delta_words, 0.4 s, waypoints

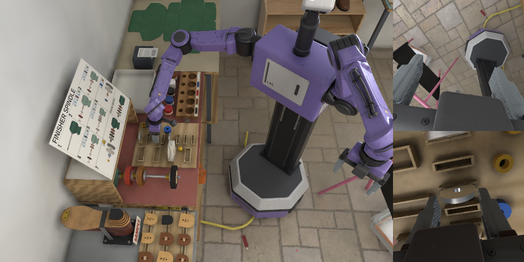R -242 1303 893, -9 100 1, 6 0 100, 55. L 420 854 422, 0 100 0, -73 0 69, 94. Camera 1347, -3 82 57, 100 4 0

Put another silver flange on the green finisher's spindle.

R down 14 tipaway 0 L right 0
